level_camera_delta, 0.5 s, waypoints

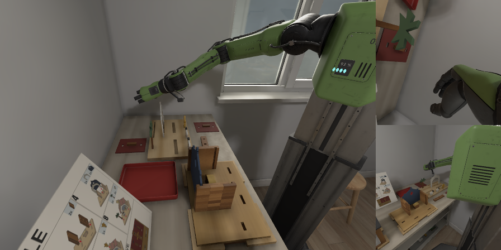R -209 301 785, -53 42 74, -77 14 -63, 23, tips 15 28 125, 24 66 126, 6 66 126, -10 40 66. Base. Camera 536, 2 50 87, 100 -4 0

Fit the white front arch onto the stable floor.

R572526556489566503499t500500500r500500500 B500500500
